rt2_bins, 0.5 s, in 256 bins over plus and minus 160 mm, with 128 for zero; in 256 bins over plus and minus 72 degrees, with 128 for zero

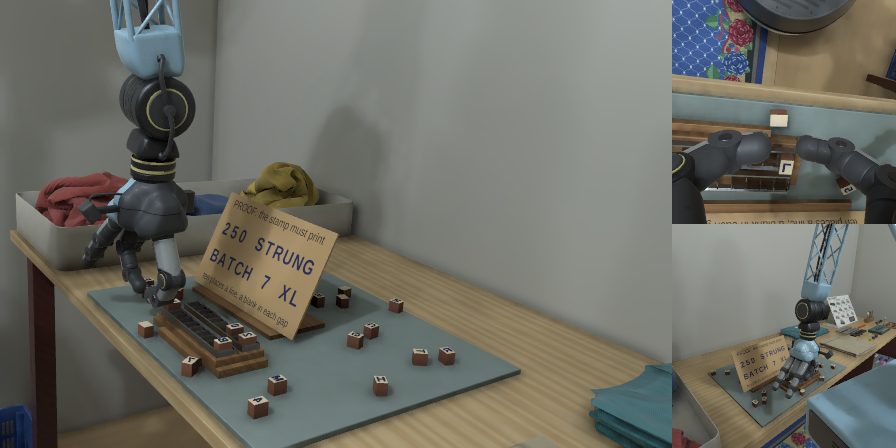R 446 64 72, -3 8 -100, -32 94 9, 20, tips 0 -23 158, 30 124 157, 0 20 160, -30 125 157. Base. Camera 288 -922 443, 40 88 -25, 92 -39 8

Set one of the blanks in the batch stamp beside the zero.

0 128 128 120 128 128 128 222 128 128 128 128 128 128 128 128 128 128 128 128 128 128 128
